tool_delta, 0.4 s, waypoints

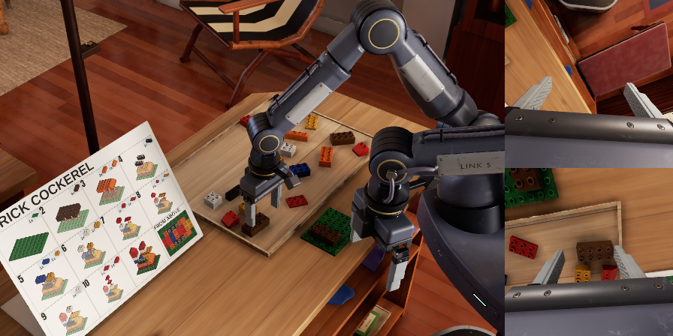R 33 1020 1083, 0 100 0, -67 0 -74, 75. L 215 816 751, 0 100 0, 38 0 -92, 110. Base. Camera 1084, 1 64 77, 100 -1 0

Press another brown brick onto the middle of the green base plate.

R485510512499500501500 L500500500 B500500500
